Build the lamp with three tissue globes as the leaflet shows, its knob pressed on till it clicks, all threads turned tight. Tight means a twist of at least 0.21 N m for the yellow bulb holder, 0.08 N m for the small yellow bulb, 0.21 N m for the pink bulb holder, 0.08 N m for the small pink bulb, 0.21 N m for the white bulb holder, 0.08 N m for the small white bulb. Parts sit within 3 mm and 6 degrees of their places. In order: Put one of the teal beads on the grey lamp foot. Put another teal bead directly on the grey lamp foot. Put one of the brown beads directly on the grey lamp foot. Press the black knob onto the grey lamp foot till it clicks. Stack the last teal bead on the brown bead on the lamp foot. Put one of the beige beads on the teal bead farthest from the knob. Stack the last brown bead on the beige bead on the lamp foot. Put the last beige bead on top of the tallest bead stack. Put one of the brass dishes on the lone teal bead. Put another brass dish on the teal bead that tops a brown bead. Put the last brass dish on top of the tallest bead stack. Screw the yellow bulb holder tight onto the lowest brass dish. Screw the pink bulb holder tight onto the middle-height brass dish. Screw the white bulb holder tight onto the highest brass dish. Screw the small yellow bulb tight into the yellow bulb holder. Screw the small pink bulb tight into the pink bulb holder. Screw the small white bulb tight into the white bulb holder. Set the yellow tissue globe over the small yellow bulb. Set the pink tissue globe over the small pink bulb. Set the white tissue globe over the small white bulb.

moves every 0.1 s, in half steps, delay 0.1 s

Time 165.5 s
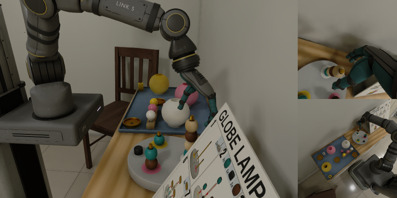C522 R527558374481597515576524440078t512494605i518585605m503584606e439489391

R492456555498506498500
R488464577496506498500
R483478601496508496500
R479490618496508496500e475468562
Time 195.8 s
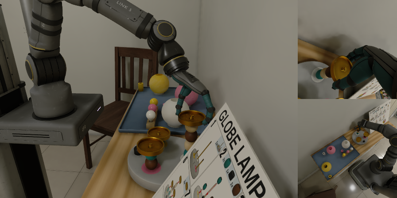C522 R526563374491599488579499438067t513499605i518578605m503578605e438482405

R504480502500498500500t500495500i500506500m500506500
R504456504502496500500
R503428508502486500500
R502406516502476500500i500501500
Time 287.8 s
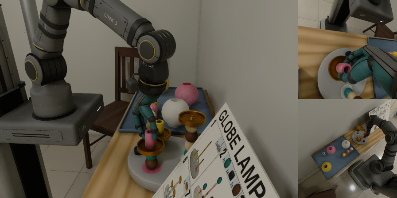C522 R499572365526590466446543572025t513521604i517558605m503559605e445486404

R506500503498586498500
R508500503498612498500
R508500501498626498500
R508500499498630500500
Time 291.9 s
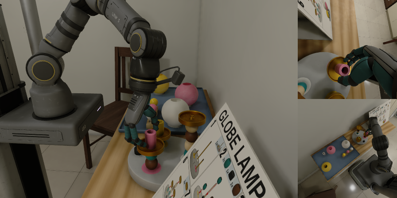C522 R498569363535590526428543446042t510511604i519566605m503566605e454488426

R468412476498480502500
R470398477498472504500t501501501i499500500
R475392487495468506500
R494394515495464506500
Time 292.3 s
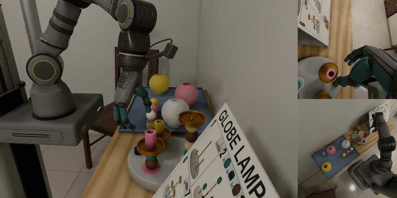C522 R493554360531591528434542437043t512511604i518566605m503567605e448484425

R511402545493462505500
R526424577493458505500t500501500
R536446596493458505500
R541468607493456505500
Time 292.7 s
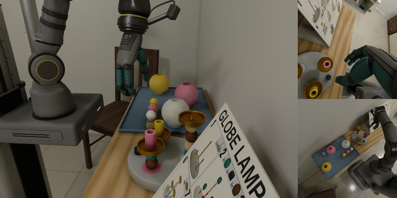C522 R495537372519593531453536420042t512512605i518566605m503567605e434478426

R543482607493458505500
R543494607494458503500
R543502605494458503500
R541508603494456501500
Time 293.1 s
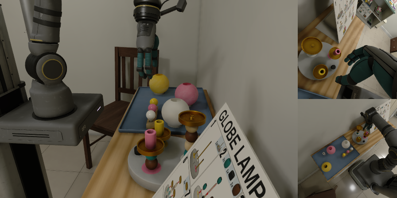C522 R503535391509595530475531408042t512512605i518566605m503567605e429477427

R539512601494456501500e501502524
R540514599492456501500e505504531
R540518599492458501500
R540520597492458499500
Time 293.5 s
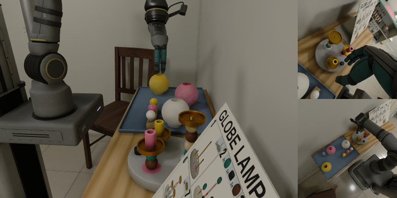C522 R509538409500597526500526403042t512512605i518566605m503567605e429477432

R540522597494458499500
R540522597494456499500
R538524597492456497500
R538526595492456497500
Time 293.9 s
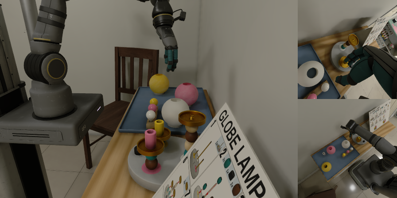C522 R515541424494598521523522405042t512512605i518566605m503567605e431479437

R538528595492458495500
R538530595494458495500
R538530595494458495500
R538532595494458495500
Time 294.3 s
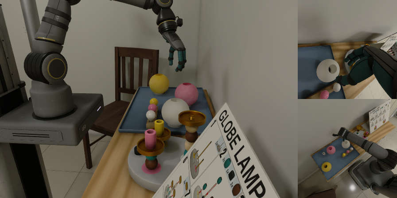C522 R522546441492599514548516414042t512512605i518566605m503567605e434482444

R538534595494458495500
R538536597495456493500
R538540597495456493500
R540542599495456493500
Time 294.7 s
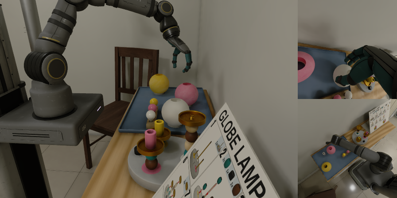C522 R529553459492599508569512429042t512512605i518566605m503567605e438486451

R540544599497458494500
R541548603497458492500
R541550603497458492500
R541556603497458492500
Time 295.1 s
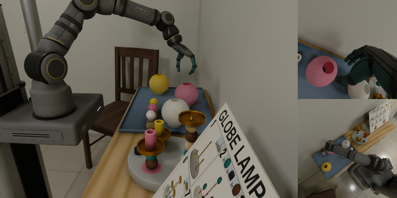C522 R537562479494600502588506452042t512512605i518566605m503567605e444495460

R539560601499460492500
R538564595499462492500
R535568584501466492500
R526566559501474494500
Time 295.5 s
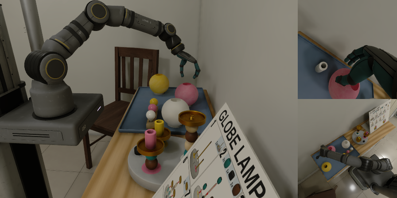C522 R544574497498600499597501474042t512512605i518566605m503567605e451507466

R515560532500484496500
R507538511
R502518502
hold
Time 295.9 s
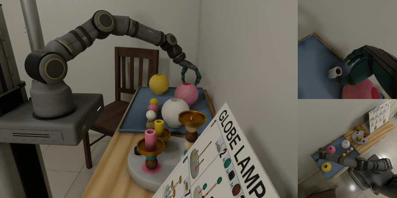C522 R546582501500600499598500481042t512512605i518566605m503567605e453512467

hold
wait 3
R500496496
hold
hold
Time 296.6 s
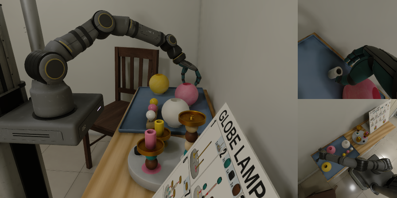C522 R546582501500600499598500481042t512512605i518566605m503567605e453512467

hold
R503516494
R505534492
R505546492
R505544494
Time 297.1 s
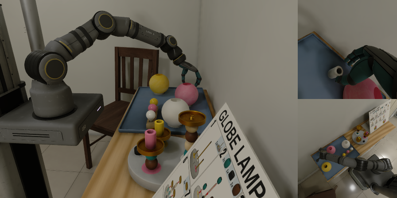C522 R546584501500600499598500481042t512512605i518566605m503567605e454513468

R500538496
R500530498
hold
hold
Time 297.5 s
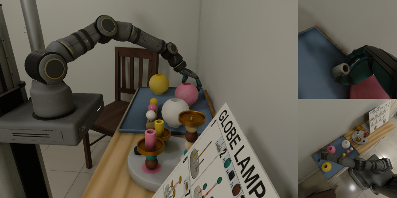C522 R546592500500600499598500481042t512512605i518566605m503567605e455517469

R500500498
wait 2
Rt500505500i500495500m501495500
hold
Rt500505500i500495500m500495500
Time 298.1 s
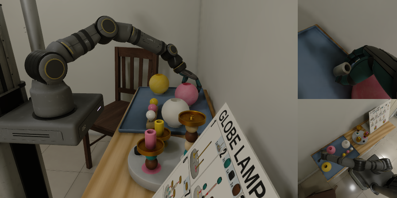C522 R546593500500600499598500481037t512514605i518564605m503564605e455517469

Rt500505500i500496500m500495500
Rt500505500i500496500m500495500
Rt500505500i500496500m500495500
Rt500505500i500496500m500495500
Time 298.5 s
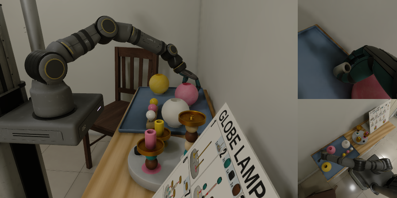C522 R546593500500600499598500481026t513520605i518559605m504558605e455517469

Rt500501500i500498500m500495500
Rt500505499m500499500
Rt501515496i500493498m500497498
Rt502523492i500487496m500494497
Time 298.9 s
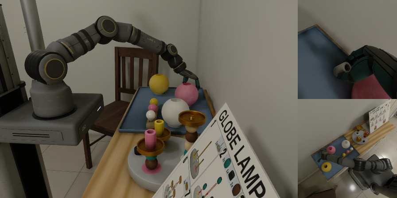C522 R546592500500600499598500481023t513520605i518557605m503555606e455517469

Rt503525491i499485495m500492496
R500488498i499484495m501491497
R500472498
R500446498
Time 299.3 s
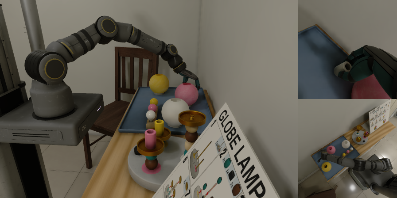C522 R546592500500600499598500481020t513524604i518557605m503556605e455516468

R499420494
R498402484500498500500
R496394467500494500500
R492396447500488500500
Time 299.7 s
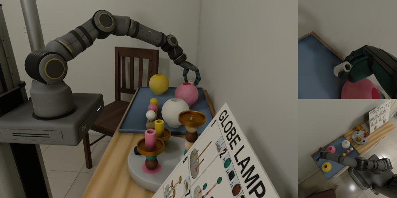C522 R546578499500600500598500482020t513524604i518556605m504556605e452507465

R488402428500482500500
R485414412500476500500
R485424400500474502500
R482436391500470502500
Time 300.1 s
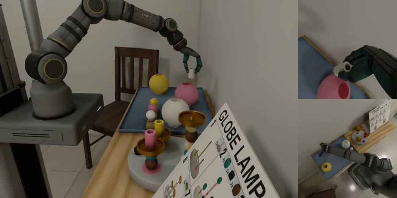C522 R545563488501600500600499491020t513524604i518556605m504556605e448496457

R482444385500468502500
R481454383500468500500
R481460381500466500500
R481466379500466500500
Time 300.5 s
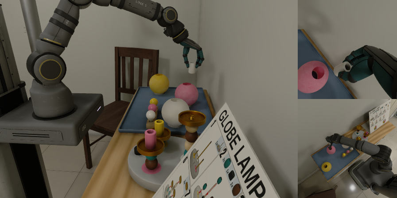C522 R541552469500600500599500510020t513524604i518556605m504556605e443484440

R481468377500464500500
R481474375500464502500
R481478375500462502500
R481482375498462502500
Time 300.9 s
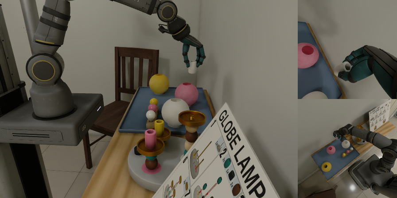C522 R537546444500600500594500534020t513524604i519556605m504556605e438479425

R481486375498462500500
R481488375500462500500
R479492375500464500500e521510470
R479496375500464500500
